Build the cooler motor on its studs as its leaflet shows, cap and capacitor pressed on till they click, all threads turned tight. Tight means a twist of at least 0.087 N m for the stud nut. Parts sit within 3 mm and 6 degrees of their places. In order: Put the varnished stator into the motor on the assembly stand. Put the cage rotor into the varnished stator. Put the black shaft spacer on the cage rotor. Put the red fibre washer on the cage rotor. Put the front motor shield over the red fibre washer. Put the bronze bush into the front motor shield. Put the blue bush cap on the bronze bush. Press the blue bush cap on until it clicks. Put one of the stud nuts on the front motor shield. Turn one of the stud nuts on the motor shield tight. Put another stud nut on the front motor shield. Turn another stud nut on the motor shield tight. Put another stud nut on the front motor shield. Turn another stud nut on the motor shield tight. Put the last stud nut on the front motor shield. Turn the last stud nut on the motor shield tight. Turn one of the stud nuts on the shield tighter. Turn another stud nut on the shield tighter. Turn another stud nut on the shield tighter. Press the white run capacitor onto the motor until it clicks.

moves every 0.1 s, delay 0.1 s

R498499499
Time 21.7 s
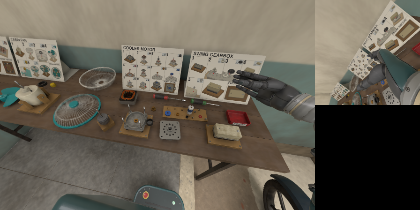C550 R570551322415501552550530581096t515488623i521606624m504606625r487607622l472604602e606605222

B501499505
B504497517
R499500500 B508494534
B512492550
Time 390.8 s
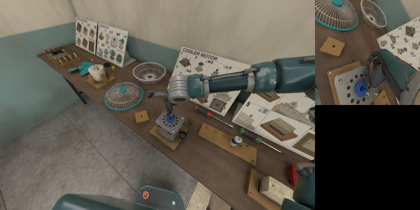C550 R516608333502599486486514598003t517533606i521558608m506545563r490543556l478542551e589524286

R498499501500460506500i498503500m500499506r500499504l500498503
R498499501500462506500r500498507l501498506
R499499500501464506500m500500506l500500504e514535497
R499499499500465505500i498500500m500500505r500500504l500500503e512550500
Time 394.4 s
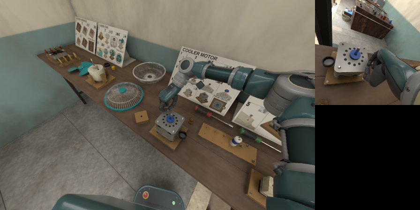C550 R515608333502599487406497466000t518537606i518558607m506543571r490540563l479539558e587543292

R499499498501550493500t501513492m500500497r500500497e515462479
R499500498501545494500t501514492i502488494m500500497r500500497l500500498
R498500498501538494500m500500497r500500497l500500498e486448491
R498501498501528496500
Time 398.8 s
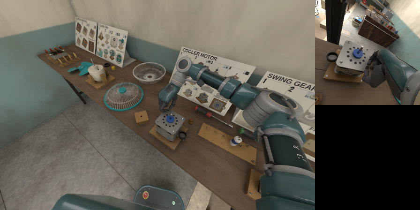C550 R515608333500599487427491433006t518532607i518562608m507543574r490540565l479539560e580561296

R498501499500444506500e451473519
R499500500501444506500
R500500500501444506500
R501499500500456504500e467462505
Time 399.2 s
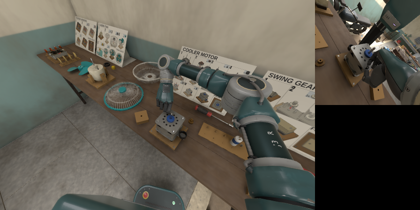C550 R515607333499599486500486401006t518532607i518562608m507543574r490540566l479539560e562552303

R501499500500478501500
hold
hold
hold
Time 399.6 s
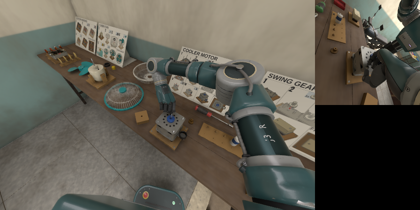C550 R516607333501599486539487409006t518532607i518562608m507543574r490540566l479539560e554543305

hold
Rt500503500i500497500
R499499499501501499500t500505500i501495500
R499499499501505499500
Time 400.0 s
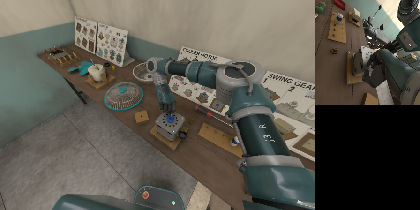C550 R516607333501599486539487409005t518532606i518562608m507543574r490540566l479539560e554543304

R499500499500511498500i499500500
R499500499500528496500i500501500e510503498
R499500499501545494500t500501500
R500499499501554493500t500497500i500499500e533499493
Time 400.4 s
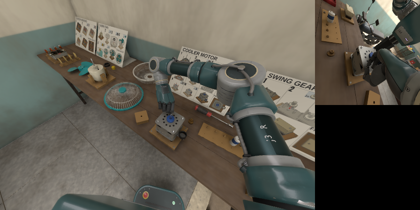C550 R515607333502599487519487403000t518537607i518560608m507543574r490540566l479539560e556544304

R500499499500555493500t501507495i502490495m500500498r500500498l500500499e542503488
R500499499501555493500t502516489i503482489m500500497r500500497l501500497
R500500499501556493500t502520487i504480486m500500497r500500497
R500500499501556493500m500500497r500500497l501501497e550500476
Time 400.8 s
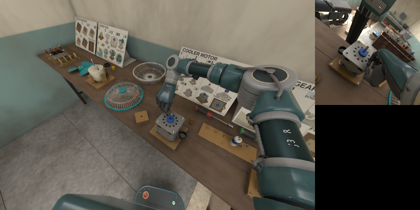C550 R515608333502599487443491418000t518537605i519558607m507543573r490540564l479539559e572545300

R500500499501556493500t504521486i504479486m500500497r500500497l501500497
R499500500501556493500t504522485i504479485m500500497r500500497e538483473
R499500499501555493500t504522484m500500497r500500497l500500498
R499501499501550493500t504523483i505478484m500500497r500500497l500500498e515461479
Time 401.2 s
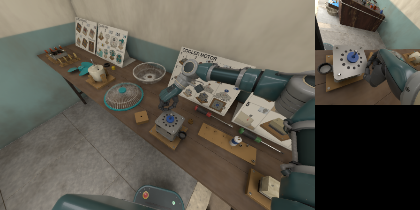C550 R515608334502599487401500486000t518537606i519557608m507544569r491540561l479539555e591540289

R499501499501545494500
R499501498501538495500t504524482m500500497r499501498l500501498e486448490
R499501498500528496500
R499502498500520497500
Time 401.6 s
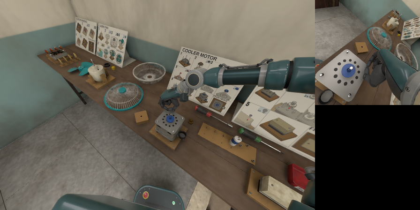C550 R515607334501599488414508551000t518536607i519557607m507544566r490540558l479540553e591521282

R499502498500516497500t504524481m500501498r500501499l500501499
R499502498500516497500
R499502498500516497500
R499502498500516496500t503524481i505479485m500501500r500502499e466474499
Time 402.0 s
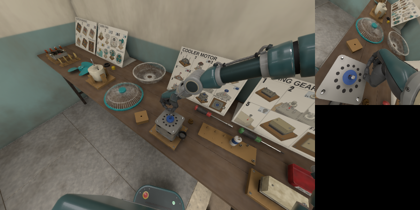C550 R515607334501599487431510572000t518536607i519557607m507544563r490541557l478541551e580506281

R499502498500517496500e478485500
R500502498500518496500e484491500
R499503498500519496500e489496502
R499503498501520496500e498504504
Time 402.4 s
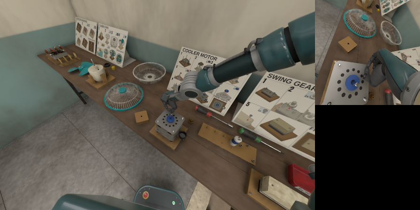C550 R516607334501599487452512587000t518536607i519557607m507545563r490543556l478541551e570498280

R499502498501520497500e506510506
R499502498501523496500e507514509
R499503498500535494500e505523516
R498502498500548492500e500533524
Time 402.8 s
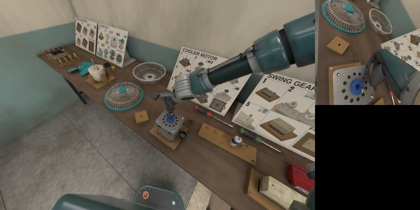C550 R516607334501599487482513597000t518536607i519557607m507545563r490543556l478541551e571500282

R498502498501554491500e493544531
R498502498501550492500e489544530
R498502498500531495500e492530519
hold
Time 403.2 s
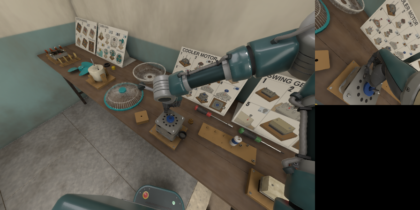C550 R516607333501599488552510585000t518537607i518557608m507545563r490543556l478541551e569515293

hold
Ri504480486
R498502499499496500500t501512492i502489494e504506501
R498502500499489501500t500499500i500499500e514511499
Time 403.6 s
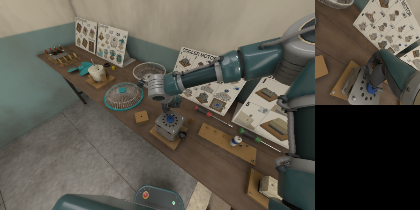C550 R516607333501599487560509579000t518537607i519557608m507545563r490543556l478541551e569518294

R498502500499472503500i500501500e531515493
R498502500499455505500t500498500i500502500
R499501499499446507500t501498500i500503500e548512478
R500499499500445508500t500496500i499504500
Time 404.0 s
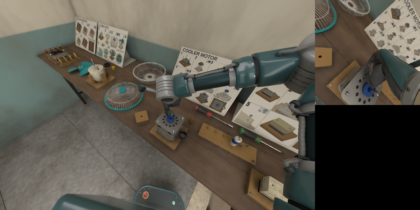C550 R516607333502599486526513596001t518535607i518558608m507545563r490543556l478541551e580522291

R500499499501451507500t500495500m500499505r500499502l501498502
R499499500501458506500t500497500m500499506r500498506l500498505e524511485
R498499501500461505500t500499500i500501500m500500506r500499505l500498505
R498499501500463505500m500500506r500499503
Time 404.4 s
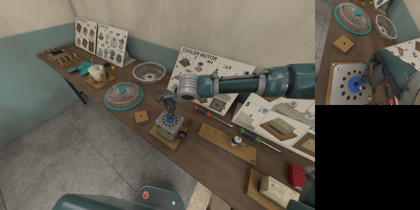C550 R515608333502599487457513589007t518531607i518562608m507544567r490541558l479540553e594527283

R499499500500464506500t500501500m500499505r500500502l501500502e514532497
R499499500500464506500r500500502l501500502e513549500
R499500500500460506500r500500502e508562503
R499500500500457506500m499500501r500500502l500500502e496562508
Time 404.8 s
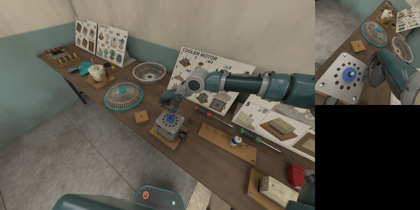C550 R515607334502599487416508554007t518531607i518562608m507543573r490541562l479539557e600539281

R499500499500466505500r500500502
R498500498500483503500r500500502
R498498499
Rr500499501
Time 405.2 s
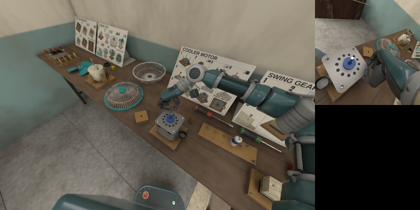C550 R515607333501599487401502513006t518531607i518562608m506543574r490541565l479539559e598555284

hold
hold
hold
R499500500500500499500
hold
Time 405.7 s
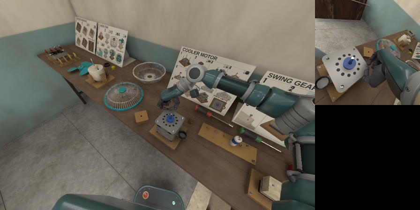C550 R515607333501599487401502511006t518532607i518562608m506543574r490540566l479539559e598556284

hold
R499500499
hold
hold
R499500499
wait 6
R499500498500501500500t499505500i500495500
R499500497500502500500
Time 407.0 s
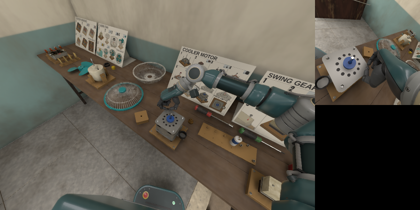C550 R515607333501599487401503511006t518532607i518562608m506543574r490540566l479539559e597555284

R499500498500505499500i501495500
R499500499500509498500i501495500
R499500499500518497500t500496500i500495500
R499500499501526496500t501501498i501496498
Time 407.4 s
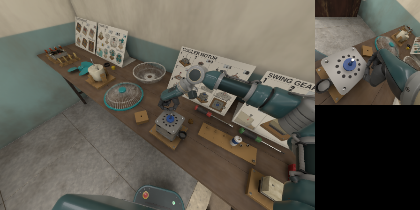C550 R515607333502599487403505522000t517536607i519557609m506543574r490540566l479539559e599555283

R500500499501530496500i501496497m500500499r500500499l500500499
R500500499501531496500t501505497i501494496m500500498r500501498l500501498
R500500499500531496500t501505498i501493496m500500497
R500500499500531496500t500506498i501492496r500501498
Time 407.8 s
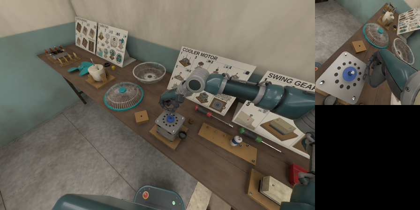C550 R515607333502599487418509557000t518535606i519557608m506543573r490540565l478539558e602549280

R500500499500531495500m500500498r500500498l501500499
R500500499501531495500t500507497i501491495
R500500498501531495500i502490494m500500499r500500498l500500499
R500500498500531495500t500508496m500500499l500500499
